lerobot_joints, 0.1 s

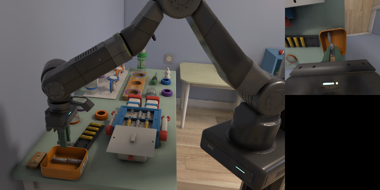R joints 19 56 63 0 61 22, 628 -262 100, 0 0 -100, 66 76 0, 13. Torso joints 430. Base. Camera 776 386 585, -49 -75 -45, -85 53 4
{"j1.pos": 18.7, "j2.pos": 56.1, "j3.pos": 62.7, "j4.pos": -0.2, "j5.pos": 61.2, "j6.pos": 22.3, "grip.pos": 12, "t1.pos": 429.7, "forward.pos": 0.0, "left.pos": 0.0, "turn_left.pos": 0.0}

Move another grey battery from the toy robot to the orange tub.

{"j1.pos": 18.4, "j2.pos": 58.4, "j3.pos": 62.0, "j4.pos": -0.1, "j5.pos": 59.2, "j6.pos": 20.1, "grip.pos": 0, "t1.pos": 429.8, "forward.pos": -0.2, "left.pos": -0.1, "turn_left.pos": 0.0}
